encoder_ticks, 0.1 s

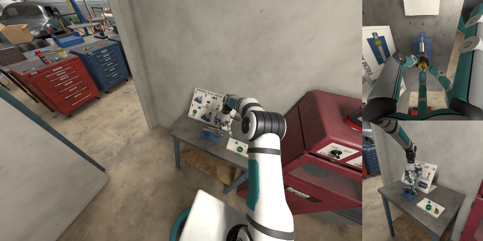R joints -20 55 67 0 59 -104, 697 233 187, 0 0 -100, -56 83 0, 30, tips 0 -23 147, 112 -36 130, 13 18 147, -14 19 147, -109 -35 133. Torso joints 828. Base. Camera 14 225 922, 59 31 -74, 46 -89 0
1821,2669,2809,2048,2714,861,30,0,-23,147,112,-36,130,13,18,147,-14,19,147,-109,-35,133,828,0,0,2048

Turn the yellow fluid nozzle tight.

1820,2667,2811,2047,2711,560,30,0,-23,147,112,-36,130,13,18,147,-14,19,147,-112,-36,129,828,0,0,2048
